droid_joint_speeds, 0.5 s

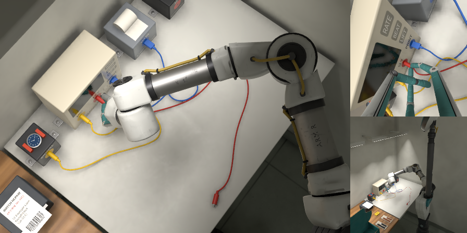R joints 112 44 -118 96 -114 60 74, 703 -232 905, 56 -13 -81, -79 18 -58, 39, tips 0 54 154, 7 9 203, -6 11 203. Torso joints 305. Base. Camera 289 23 2263, 16 -23 -96, -82 -57 0

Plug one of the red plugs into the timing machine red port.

[-0.01, -0.01, 0.01, -0.03, 0.01, -0.01, -0.02, 0.85, 0.000, 0.000, 0.000, -0.002, -0.002, -0.001, 0.000, 0.000, 0.000, 0.000, 0.000, 0.000, 0.000]
